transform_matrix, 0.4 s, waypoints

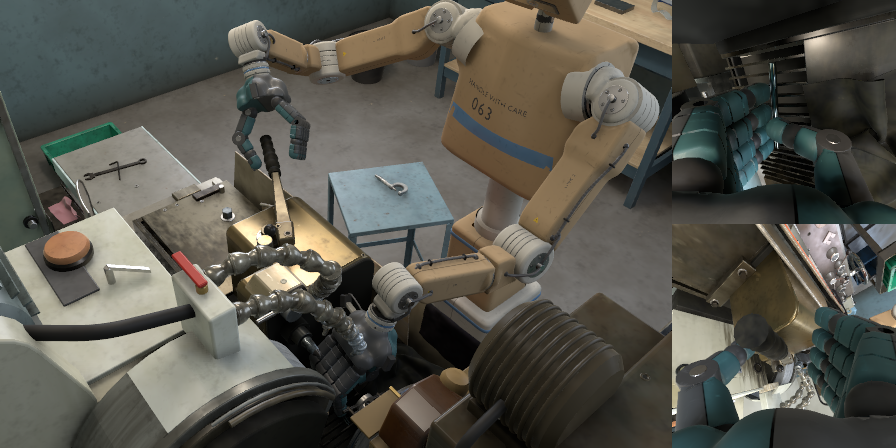R 542 -277 290, 20 64 -75, -77 57 28, 74, tips 0 -52 180, 43 49 184, 14 49 184, -14 49 184, -43 49 184. L 700 169 28, 40 -6 -91, -90 16 -41, 0, tips 0 -9 166, 43 -27 184, 14 -27 184, -14 -27 184, -43 -27 184. Camera 1210 739 1152, -48 -57 -66, -78 63 2
right matrix: -0.604 -0.772 0.200 0.542 -0.520 0.571 0.636 -0.277 -0.605 0.280 -0.746 0.290; gripper: 0.074; thumb: 0.000 -0.052 0.180; index: 0.043 0.049 0.184; middle: 0.014 0.049 0.184; ring: -0.014 0.049 0.184; little: -0.043 0.049 0.184
left matrix: -0.169 -0.899 0.403 0.700 -0.986 0.158 -0.062 0.169 -0.008 -0.408 -0.913 0.028; gripper: 0.000; thumb: 0.000 -0.009 0.166; index: 0.043 -0.027 0.184; middle: 0.014 -0.027 0.184; ring: -0.014 -0.027 0.184; little: -0.043 -0.027 0.184

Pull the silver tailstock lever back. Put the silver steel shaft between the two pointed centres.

right matrix: -0.604 -0.772 0.200 0.543 -0.520 0.571 0.636 -0.277 -0.605 0.280 -0.746 0.290; gripper: 0.075; index: 0.043 0.048 0.184; middle: 0.014 0.048 0.184; ring: -0.014 0.048 0.184; little: -0.043 0.048 0.184
left gripper: 0.022; thumb: 0.000 0.003 0.175; index: 0.043 -0.047 0.184; middle: 0.014 -0.047 0.184; ring: -0.014 -0.047 0.184; little: -0.043 -0.047 0.184
